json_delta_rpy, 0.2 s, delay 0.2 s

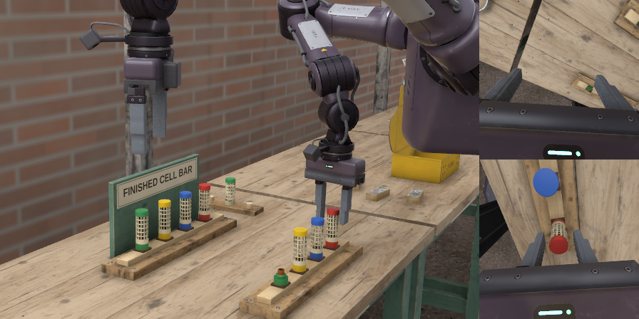R 258 -86 100, 0 0 -100, 89 -45 0, 42. L 538 280 323, 0 0 -100, 0 -100 0, 110. Base. Camera 269 1312 549, 12 -96 -24, -99 -13 2

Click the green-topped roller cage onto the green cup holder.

{"right": {"position": {"x": -0.2, "y": 0.2, "z": 11.8}}}
